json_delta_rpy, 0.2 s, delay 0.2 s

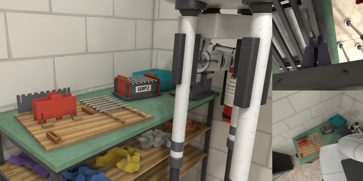R 549 -369 80, 0 0 -100, -94 -34 0, 4. Base. Camera -523 687 413, 85 -46 -26, -47 -88 2

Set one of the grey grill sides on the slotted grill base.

{"arm": {"grip": 0.15}}
